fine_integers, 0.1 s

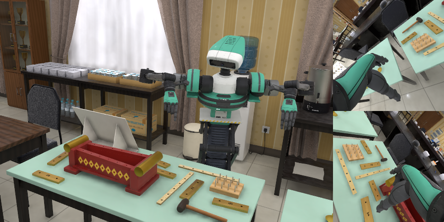R 430 -296 322, 1 1 -100, 97 25 1, 72, tips 15 -12 123, 16 105 124, 6 44 75, -10 40 66, -21 39 60. L 434 300 321, 0 0 -100, -97 24 0, 96, tips 15 12 123, 21 -106 124, 4 -106 125, -13 -107 122, -28 -104 102. Base. Camera 2048 -173 867, -95 -9 -30, -11 99 4
43010,-29576,32197,19249,24814,170,7198,1510,-1229,12299,1553,10548,12381,590,4391,7463,-1016,4001,6644,-2103,3934,5997,43406,30010,32145,-19292,24754,52,9600,1512,1200,12309,2106,-10568,12423,401,-10622,12529,-1250,-10688,12155,-2811,-10440,10220,0,0,0

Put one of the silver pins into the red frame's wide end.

43264,-29547,32101,19267,24840,126,7192,1492,-1200,12307,1571,10563,12422,591,4390,7453,-1024,4027,6628,-2144,3931,6022,43690,30050,32026,-19311,24782,85,9600,1512,1200,12309,2106,-10568,12423,401,-10622,12529,-1250,-10688,12155,-2811,-10440,10220,2846,696,-159
